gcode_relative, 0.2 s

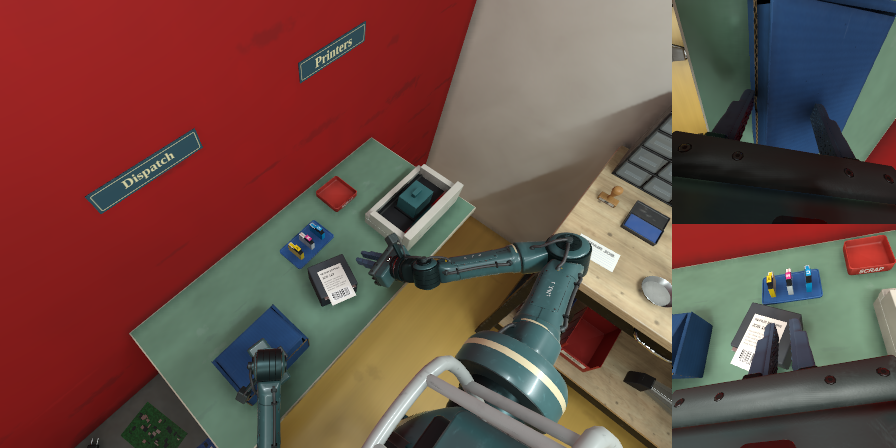R 455 -319 191, 81 9 -58, 11 -99 1, 14. L 463 40 105, 27 -5 -96, 95 -13 28, 64. Base. Camera 192 82 1141, 35 -39 -85, -73 -68 0

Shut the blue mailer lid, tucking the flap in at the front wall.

T2 G91 G1 X-5.0 Y4.9 Z-9.7 A-0.3 B-1.5 C0.2 S78.6
